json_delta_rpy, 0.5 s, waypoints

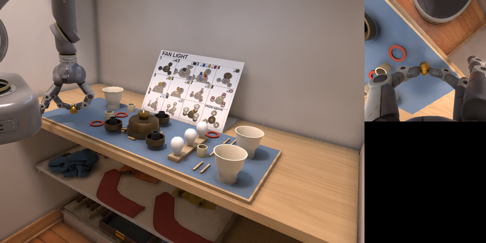R 342 374 72, 1 0 -100, -89 46 0, 20, tips 0 -24 158, 30 107 170, 0 19 160, -30 107 170. Base. Camera 77 -646 440, 57 73 -38, 80 -60 6

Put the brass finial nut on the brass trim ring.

{"arm": {"position": {"x": 96.4, "y": -121.7, "z": 70.0}, "rotation": {"roll": -0.4, "pitch": 0.1, "yaw": 13.4}, "grip": 0.03, "thumb": {"thumb_x": 0.0, "thumb_y": 9.6, "thumb_z": -4.7}, "index": {"index_x": 0.0, "index_y": -8.0, "index_z": 5.0}, "middle": {"middle_x": 0.0, "middle_y": -14.9, "middle_z": -7.7}, "ring": {"ring_x": 0.0, "ring_y": -10.1, "ring_z": 5.4}}, "base": {"forward": 0.0, "left": 0.0, "turn_left": 0.1}}
